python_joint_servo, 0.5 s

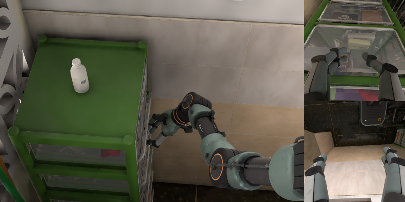R joints 13 120 139 -60 77 132, 314 -327 580, 0 0 -100, 0 100 0, 126, tips 0 -75 146, 12 74 147, -12 74 147. L joints 20 23 47 -18 -65 0, 477 596 125, 0 61 -79, -100 0 0, 34, tips 0 26 146, 12 -25 146, -12 -24 147. Torso joints 784. Camera -358 495 1476, 58 6 -81, 9 -100 -1
right.servo_j([0.223, 2.092, 2.427, -1.050, 1.347, 2.307])
right.gripper.move(0.126)
right.move_thumb(0.000, -0.075, 0.146)
right.move_index(0.012, 0.074, 0.147)
right.move_middle(-0.012, 0.074, 0.147)
left.servo_j([0.353, 0.398, 0.828, -0.311, -1.129, -0.006])
left.gripper.move(0.034)
left.move_thumb(0.000, 0.026, 0.146)
left.move_index(0.012, -0.025, 0.146)
left.move_middle(-0.012, -0.024, 0.147)
torso.move(0.784)

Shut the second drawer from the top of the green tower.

right.servo_j([0.225, 2.083, 2.426, -1.054, 1.355, 2.310])
left.servo_j([0.312, 0.369, 0.932, -0.328, -1.207, 0.008])
left.move_thumb(0.000, 0.027, 0.145)
left.move_middle(-0.012, -0.026, 0.146)
